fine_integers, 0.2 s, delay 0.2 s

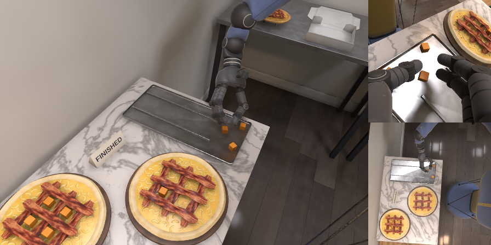R 578 -194 70, -41 66 -64, 66 69 29, 24, tips 0 -24 176, 15 23 178, -15 23 178. Base. Camera 381 441 702, 35 -60 -72, -82 -56 6
57813,-19417,7023,-7310,-22568,-7228,2448,0,-2404,17641,1517,2293,17804,-1517,2296,17829,0,0,0

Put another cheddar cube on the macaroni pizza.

57796,-19474,6404,-7196,-22635,-7185,2441,0,-2398,17636,1517,2304,17800,-1517,2265,17822,3,-2,-1
